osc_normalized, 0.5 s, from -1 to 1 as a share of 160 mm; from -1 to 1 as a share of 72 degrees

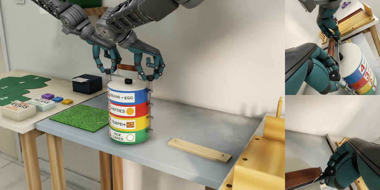R 66 -86 1011, 10 -9 -99, 73 -67 14, 23, tips 15 27 124, 24 66 126, 6 66 126, -10 43 56. L 61 92 1011, 4 -12 -99, -32 94 -13, 24, tips 14 -28 124, 24 -66 126, 6 -67 125, -10 -43 56. Base. Camera -814 -603 1294, 80 50 -33, 53 -85 0

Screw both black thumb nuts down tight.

[0.001, -0.008, 0.049, -0.012, -0.036, 0.726, 0.37, 0.001, -0.018, 0.002, 0.002, 0.014, 0.001, -0.003, 0.024, 0.001, 0.000, -0.013, 0.038, -0.003, -0.008, 0.054, 0.028, 0.028, 0.723, 0.37, 0.004, 0.017, 0.001, 0.001, -0.027, -0.005, 0.000, -0.013, 0.003, 0.000, 0.007, 0.032, 0.000, 0.000, 0.000]
